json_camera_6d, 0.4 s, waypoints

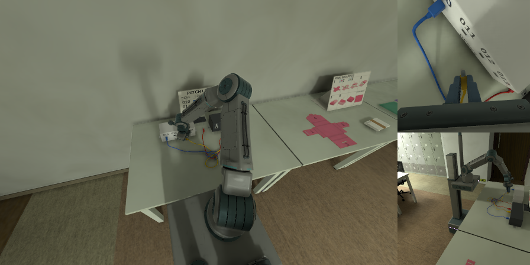R -100 37 935, -2 45 89, 34 -84 43, 12. Base. Camera 812, 0 -65 -76
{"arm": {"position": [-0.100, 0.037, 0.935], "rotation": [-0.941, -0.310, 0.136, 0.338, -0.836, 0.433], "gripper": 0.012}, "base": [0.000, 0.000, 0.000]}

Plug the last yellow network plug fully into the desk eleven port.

{"arm": {"position": [-0.027, 0.047, 0.925], "rotation": [-0.551, -0.688, 0.472, 0.829, -0.518, 0.212], "gripper": 0.000}, "base": [0.000, 0.000, 0.000]}
